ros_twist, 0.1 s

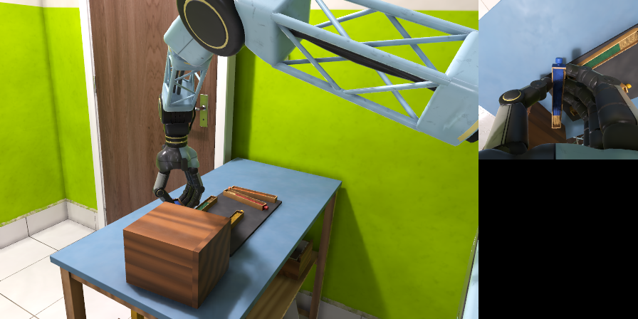R 873 -156 861, -1 -2 -100, -40 -92 2, 18, tips 0 -22 175, 30 20 178, 0 20 178, -30 21 178. Camera 193 476 1315, 56 -76 -32, -79 -61 5

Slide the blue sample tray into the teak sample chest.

twist: {linear: {x: 0.171, y: 0.186, z: 0.007}, angular: {x: -0.04, y: -0.01, z: 1.28}}
gripper: {position: 0.004}
thumb: {thumb_x: 0.000, thumb_y: 0.000, thumb_z: 0.000}
index: {index_x: 0.000, index_y: 0.000, index_z: 0.000}
middle: {middle_x: 0.000, middle_y: 0.000, middle_z: 0.000}
ring: {ring_x: 0.000, ring_y: 0.000, ring_z: 0.000}
